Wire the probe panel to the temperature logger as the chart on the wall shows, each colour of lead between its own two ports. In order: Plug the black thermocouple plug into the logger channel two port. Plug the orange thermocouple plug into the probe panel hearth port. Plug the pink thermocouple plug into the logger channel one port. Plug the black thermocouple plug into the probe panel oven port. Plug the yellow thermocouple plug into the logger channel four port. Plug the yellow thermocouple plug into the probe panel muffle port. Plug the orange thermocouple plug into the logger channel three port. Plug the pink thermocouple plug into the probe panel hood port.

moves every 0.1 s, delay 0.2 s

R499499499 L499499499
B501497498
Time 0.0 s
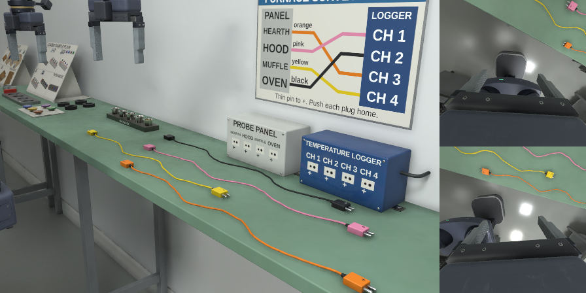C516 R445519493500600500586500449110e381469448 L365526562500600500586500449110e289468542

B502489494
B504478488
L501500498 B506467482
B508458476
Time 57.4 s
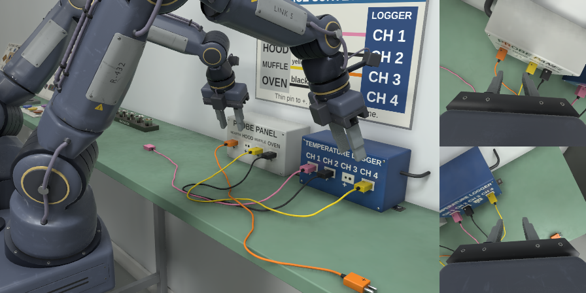C516 R562558442540591509523500403042e478479394 L505567536518591537590500456042e421486512

R492511475500520500500 L457507527500480500500
R492511475500520500500 L457506527500480500500
R491511475500520500500 L457506526500480500500
R490511476500520500500 L457507526500480500500
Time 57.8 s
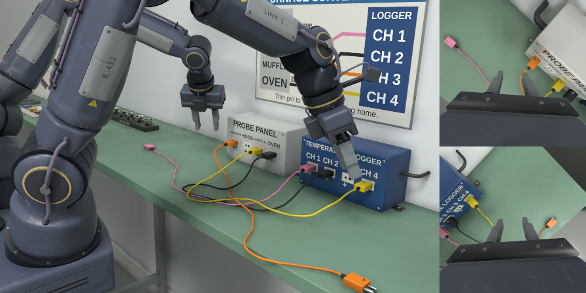C516 R559563432541591498494500400042e475477394 L488570547507591540599500484042e414481514

R491511476499520500500 L457507526500480500500
R491511475499520500500 L456507527500480501500e488496511
R490511475500520500500 L456507526500480501500e488497511
R490511475500520500500 L456506526500480500500
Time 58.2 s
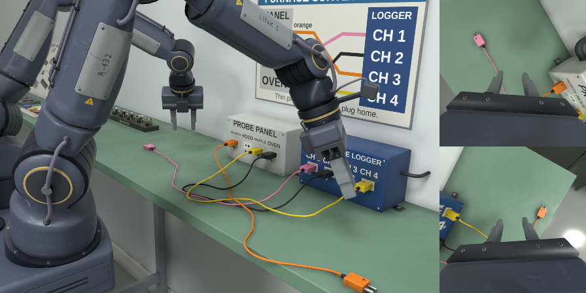C516 R557567423539591487469500405042e475477394 L472573557497591540600500509042e410479515

R490511475500520500500 L458506524500480500500
R490511476500520500500 L460506523500481500500
R491511477500520500500 L468505518500485500500
R491511477500519500500 L476503513500489500500
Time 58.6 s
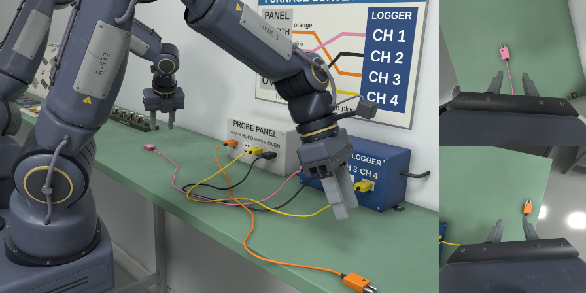C516 R552573412532591476440500420042e475477395 L453576568484591537592500540042e404478520

R492508482500514500500e505503497 L488501507
R494506486499510500500
R496502493500506500500
R498500498500502500500
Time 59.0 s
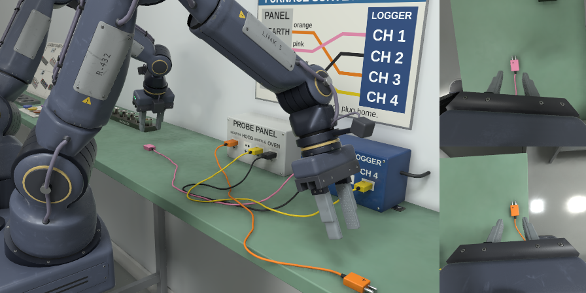C516 R550577404526591469424500435042e477478394 L447577572480591535587500549042e403478521

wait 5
L499500499
hold
hold
L499499500
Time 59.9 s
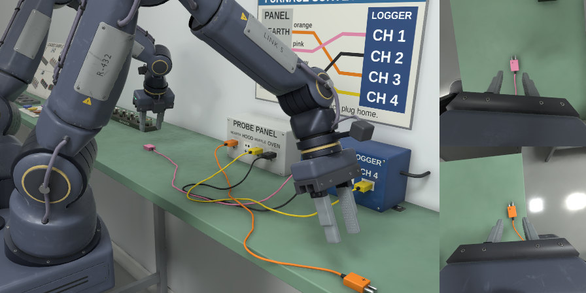C516 R550577403526591469423500436042e477478394 L447577572480591535587500549042e403478521

R499500500 L499500501500499500500
R501507498500499500500 L499503503500496500500
R504516495500498500500 L499508506500492500500
R506524492500497500500 L498517510500488500500
R507527491500497499500 L497525512501487500500
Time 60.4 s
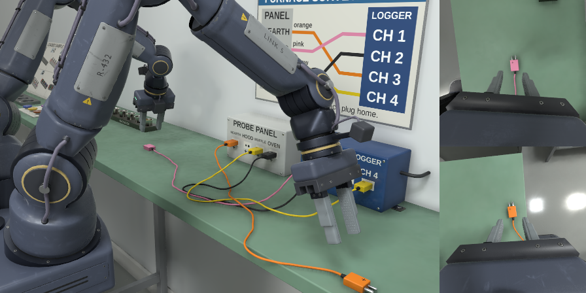C516 R550578403526591469423500436042e478478394 L447578572479591535586501551042e404478522

R506523492 L494527511501492500500
R504517494 L493523509500497499500
R502513495 L493519507
R502511496500499500500 L494515505
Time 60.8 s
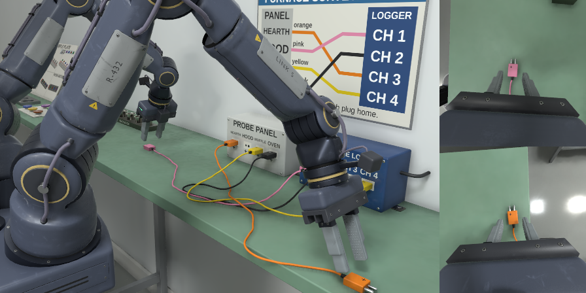C516 R553589400527591470426500433042e484482395 L447587577474591532578500563042e411484525

R501506497 L496509503
R500501499 L498502501
hold
R499499501500500500460 L499499500500500500460
